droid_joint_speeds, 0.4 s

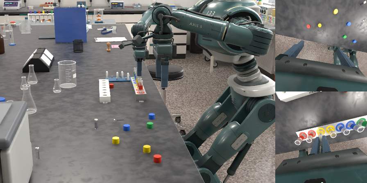R joints 91 48 -102 117 -94 80 -110, 394 -178 108, 0 0 -100, -1 -100 0, 10. L joints 109 83 -94 101 96 -104 18, 387 458 253, 0 -1 -100, -1 -100 1, 110. Torso joints 301. Base. Camera 600 1770 613, -10 -95 -29, -99 10 0

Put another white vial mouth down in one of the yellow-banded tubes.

[0.00, 0.00, 0.00, 0.00, 0.00, 0.00, 0.00, 0.80, 0.00, 0.00, 0.00, 0.00, 0.00, 0.00, 0.00, 0.00, 0.000, 0.000, 0.000, 0.000]
